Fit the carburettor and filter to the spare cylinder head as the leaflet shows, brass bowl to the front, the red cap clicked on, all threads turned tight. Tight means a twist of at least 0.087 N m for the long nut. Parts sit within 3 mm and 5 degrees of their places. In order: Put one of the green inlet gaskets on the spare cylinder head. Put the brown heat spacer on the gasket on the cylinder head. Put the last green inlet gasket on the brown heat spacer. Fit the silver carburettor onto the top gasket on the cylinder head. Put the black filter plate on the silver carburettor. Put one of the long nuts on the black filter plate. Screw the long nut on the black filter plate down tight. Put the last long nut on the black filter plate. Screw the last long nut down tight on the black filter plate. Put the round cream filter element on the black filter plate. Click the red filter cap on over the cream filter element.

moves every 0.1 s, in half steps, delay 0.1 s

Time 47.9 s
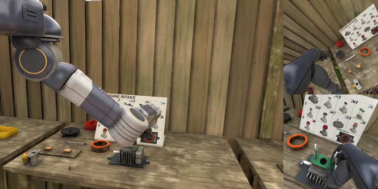C511 R493609509460591507518501598019t517523607i517569608m506544565r490542557l478541552e491554404 L388505497500600500482500402096t515512623i521394624m504394625r487393622l472396602e315486490

hold
hold
hold
hold
R496498498
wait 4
Li501500500r500508501l500501501
Li502500500m501500500r500538496l502520507
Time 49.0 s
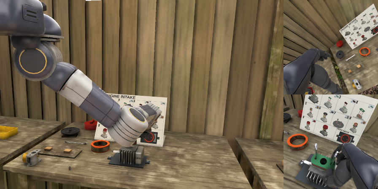C511 R493609509460591507519501598019t516523607i517569608m506544565r490542557l478541552e491554404 L388505497500600500482500402096t515512623i521394624m504394625r487393622l472396602e315486490

Li502500500m502500500r502563471l505552498
Lr502553450l507562471
Lr502526452l505541452
Lr501505473l502514462
Ll500500483
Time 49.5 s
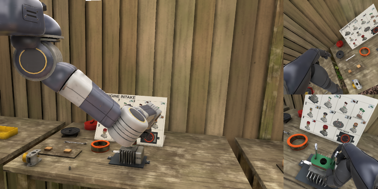C511 R493609509460591507519501598019t516523607i517569608m506544565r490542557l478541552e491554404 L388505497500600500482500402096t515512623i523394624m506394625r489460572l479462570e315486490

hold
Rt499501499i500497499 L494510498500506500500t500495501i501506501m500505500r500499498l501499497e487504499
Rt501500500i500499500 L493530497500514500500e469508496
Rt500498500i500502500 L488554497501524498500t500495501m500505500e446516490
Rt500497500i500503500 L484570497501532498500t500494501i500502500m500501500e429530488
